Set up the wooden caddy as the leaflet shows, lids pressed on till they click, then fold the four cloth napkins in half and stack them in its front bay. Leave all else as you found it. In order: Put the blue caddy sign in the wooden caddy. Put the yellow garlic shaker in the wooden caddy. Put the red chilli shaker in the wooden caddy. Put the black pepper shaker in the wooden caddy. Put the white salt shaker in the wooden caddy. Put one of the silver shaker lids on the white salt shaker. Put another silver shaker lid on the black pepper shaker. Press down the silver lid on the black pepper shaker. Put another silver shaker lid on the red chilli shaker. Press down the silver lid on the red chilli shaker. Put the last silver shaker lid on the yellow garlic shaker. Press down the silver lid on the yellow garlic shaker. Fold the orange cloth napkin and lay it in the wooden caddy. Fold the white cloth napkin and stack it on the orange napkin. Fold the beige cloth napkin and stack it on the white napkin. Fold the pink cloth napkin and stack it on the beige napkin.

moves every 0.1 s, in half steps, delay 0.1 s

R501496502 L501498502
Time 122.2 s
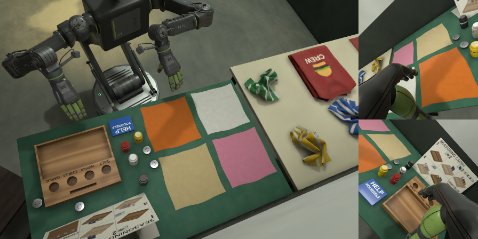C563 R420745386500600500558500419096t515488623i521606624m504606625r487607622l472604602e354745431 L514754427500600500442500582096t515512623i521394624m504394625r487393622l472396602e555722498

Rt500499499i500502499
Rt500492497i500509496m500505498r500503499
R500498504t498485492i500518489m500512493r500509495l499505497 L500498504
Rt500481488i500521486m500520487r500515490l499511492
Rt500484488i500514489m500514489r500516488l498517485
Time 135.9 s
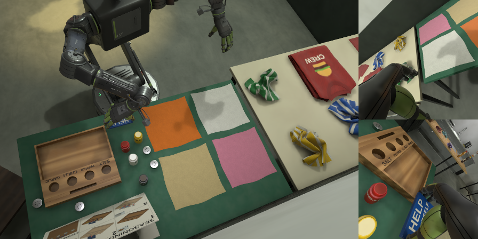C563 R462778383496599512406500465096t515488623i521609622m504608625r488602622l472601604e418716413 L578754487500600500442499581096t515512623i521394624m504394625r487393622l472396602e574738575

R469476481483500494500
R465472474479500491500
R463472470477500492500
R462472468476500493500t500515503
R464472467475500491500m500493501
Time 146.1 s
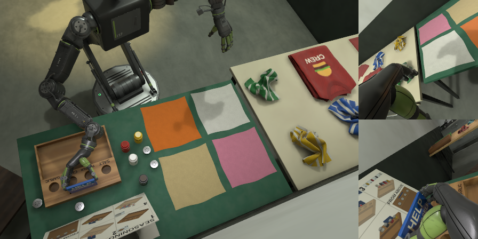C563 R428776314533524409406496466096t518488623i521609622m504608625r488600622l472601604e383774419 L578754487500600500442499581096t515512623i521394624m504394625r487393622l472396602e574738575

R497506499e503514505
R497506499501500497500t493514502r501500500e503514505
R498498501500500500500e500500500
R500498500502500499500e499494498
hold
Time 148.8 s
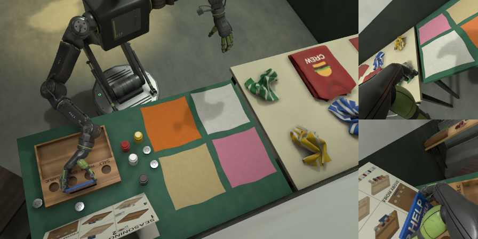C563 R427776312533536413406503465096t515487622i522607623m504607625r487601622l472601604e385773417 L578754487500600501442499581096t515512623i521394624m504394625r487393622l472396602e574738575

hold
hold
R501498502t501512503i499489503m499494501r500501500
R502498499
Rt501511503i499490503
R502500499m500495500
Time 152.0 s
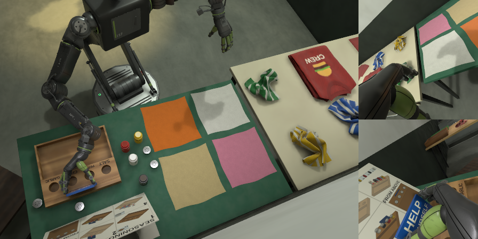C563 R427777310534533412406503465096t515492624i521603625m504602625r488603622l472602604e385774418 L578754487500600501442499581096t515512623i521394624m504394625r487393622l472396602e574738575

hold
hold
hold
hold
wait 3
Rt500495499i500505498m500506499r500506499l500505497
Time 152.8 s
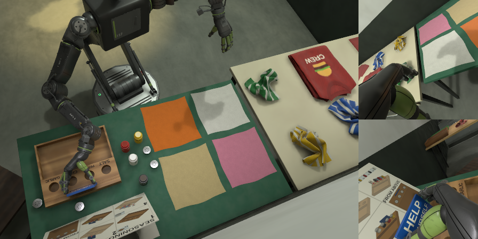C563 R427777310534533412406503465096t515491624i521603625m504603625r488603622l472602604e386774418 L578754487500600501442499581096t515512623i521394624m504394625r487393622l472396602e574738575

R497498504t500487494i500511494m500512495r500512495l500509494
R498496505
Rt500493496m500506497r500506497l500504497
Rl500503498
hold
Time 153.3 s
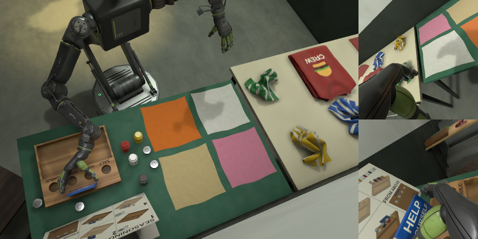C563 R427777311534533412406503465096t515479618i521614619m504614621r487615617l472610598e385774418 L578754487500600501442499581096t515512623i521394624m504394625r487393622l472396602e574738575

hold
R502498499503500501500
R503498496507500501500
R503496494509500500500
R505496493507500501500
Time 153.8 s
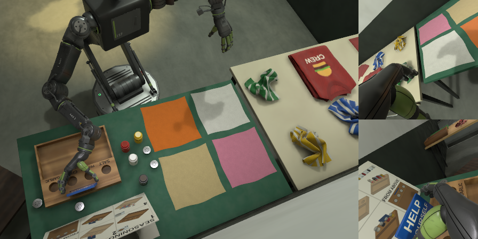C563 R428777309534537414406505465096t515479618i521614619m504614621r487615617l472612597e387773417 L578754487500600501442499581096t515512623i521394624m504394625r487393622l472396602e574738575

R505498493507502501500
R505498493507502501500
R501498493505500502500
R500498496
hold
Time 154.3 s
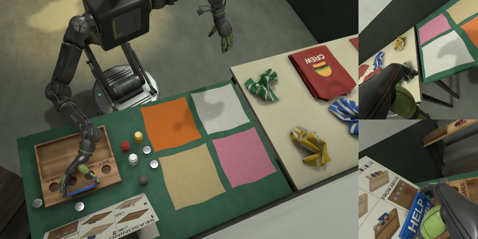C563 R428778307533542415406506466096t515479618i521614619m504614621r487615617l472612597e391772415 L578754487500600501442499581096t515512623i521394624m504394625r487393622l472396602e574738575

R500496500500500500500
hold
hold
Rt500504502i500497502m500497502r500497502l500498502
R498500501t500506502i500499500m500499500r500495503l500496503
Rt500504502i500497502m500496502l500495503
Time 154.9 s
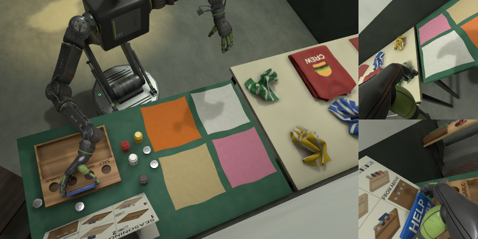C563 R428778307533542415406506466096t515482620i521612620m504613622r488612619l472609599e391772415 L578754487500600501442499581096t515512623i521394624m504394625r487393622l472396602e574738575

Rt500503502i500497502m500496502r500497502l500497502
Rm500496503r500498501
Rt500503501m501500500r500497501l500498501
Rt500513503i500494502m500498500
Rt500523504i500488503m500495500
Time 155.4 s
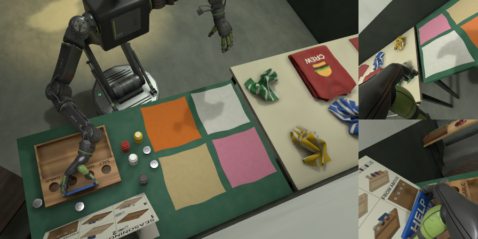C563 R428778307533542415406506466096t515486621i521610622m504609623r488608621l472605602e391772415 L578754487500600501442499581096t515512623i521394624m504394625r487393622l472396602e574738575

Rt500525503i500486503m500494500r500499501
Rt500526504i500484505m500492502r500495501l500499501
Ri500483505m500491502r500494502
Rt499524503r500493502
Rr500495501
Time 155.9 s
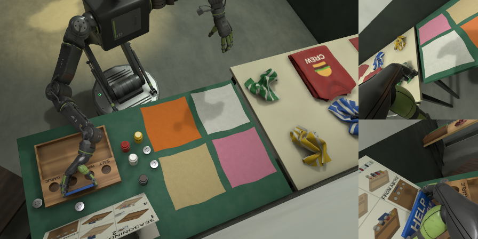C563 R428778307533542415406506466096t516488622i521610622m504608624r488608621l472603603e391772415 L578754487500600501442499581096t515512623i521394624m504394625r487393622l472396602e574738575

hold
Rt499522503i500486504m500492501
Rt498518503i500487504m500493501r500496501
Rt498516502i500488504m500494501r500497501
Rt497515502i500487504
hold
Rt497513502r501495501
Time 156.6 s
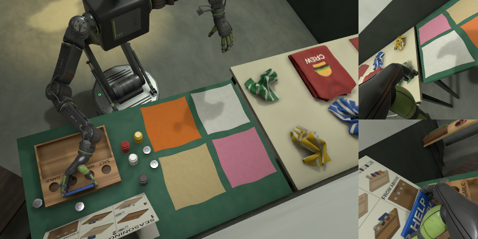C563 R428778307533542415406506466096t516487622i521610621m504609624r488608621l472603603e391772415 L578754487500600501442499581096t515512623i521394624m504394625r487393622l472396602e574738575

hold
Rt497512502i500487504m501494501
Rr500497501
R498498501
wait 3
R497496504497500499500
R497496506494500497500
R495496507489500497500t497512502i500488504r500496501
R496498509488500495500
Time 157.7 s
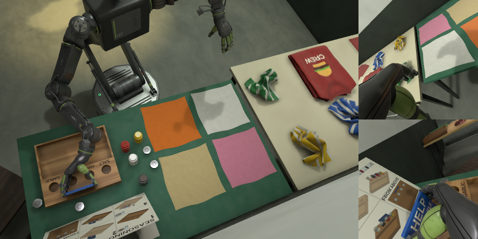C563 R428777308534537414406506466096t514488622i521610621m505609623r488608621l472603603e389773416 L578754487500600501442499581096t515512623i521394624m504394625r487393622l472396602e574738575

R496498509488500495500
R496498509488500495500
R496498509486500496500t498510502
R496498509486498496500i499489503
R496498509491498496500t499510502m500495501
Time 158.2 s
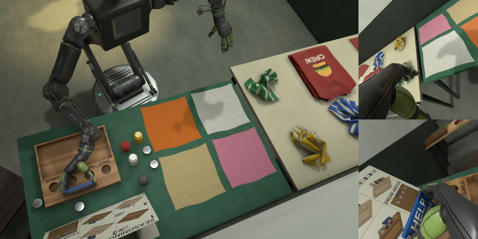C563 R427777310535525410406506465096t514487622i521610622m505609624r488608621l472603603e386776418 L578754487500600501442499581096t515512623i521394624m504394625r487393622l472396602e574738575

R497498506494500497500
R497498504494500497500t499512502e503514505
Rt500513502m500495501e506518506
hold
Ri500488504m500494501
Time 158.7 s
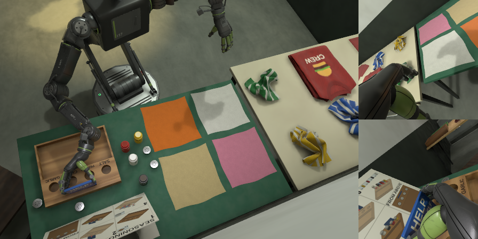C563 R426777310536521409407506465096t515488623i521611621m504609624r487608621l472603603e386779420 L578754487500600501442499581096t515512623i521394624m504394625r487393622l472396602e575738575

Rt498510502
hold
hold
Re505508504
R496498502
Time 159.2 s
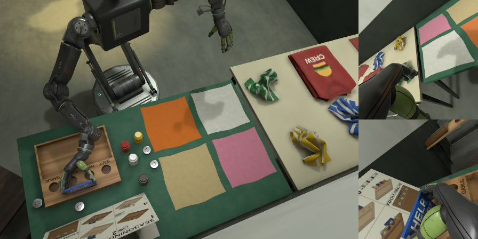C563 R426777310536521409407506465096t515487622i521610622m504608624r487608621l472603603e386779420 L578754487500600501442499581096t515512623i521394624m504394625r487393622l472396602e574738575

Re506512503
hold
R501498502498500501500t499511502i500490503m500496501r501496501
hold
R499498503499500503500
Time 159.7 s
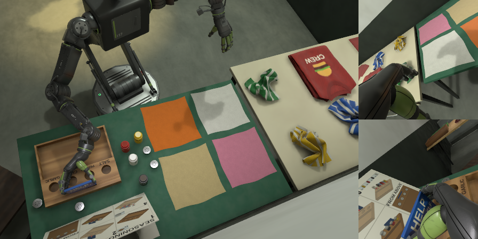C563 R426777310536520409407506465096t515487622i521610622m504609624r488608621l472603603e387781421 L578754487500600501442499581096t515512623i521394624m504394625r487393622l472396602e574738575

R499498503
R502500504497500504500
R504500503498500505500
R504500503498500505500
R502498504497500504500t500509502m500495501
